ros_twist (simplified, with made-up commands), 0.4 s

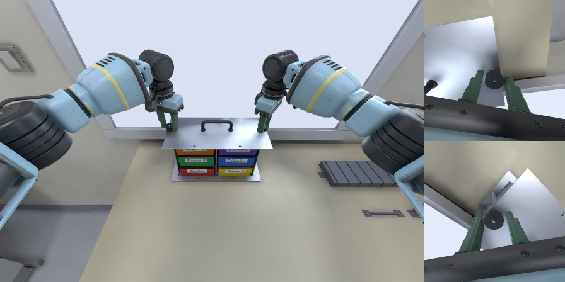R 621 -184 215, 0 1 -100, -80 60 1, 40. L 623 149 216, 0 0 -100, 38 93 0, 39. Base. Head 0 44. Camera 152 0 594, 72 0 -69, 0 -100 0

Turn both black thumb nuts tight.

right_twist: {linear: {x: 0.000, y: -0.013, z: -0.001}, angular: {x: -0.01, y: 0.00, z: 1.34}}
right_gripper: {position: 0.040}
left_twist: {linear: {x: -0.009, y: -0.009, z: 0.001}, angular: {x: 0.01, y: 0.01, z: 1.31}}
left_gripper: {position: 0.039}
cmd_vel: {linear: {x: 0.000, y: 0.000}, angular: {z: 0.000}}
head: {pan: 0.00, tilt: 0.00}
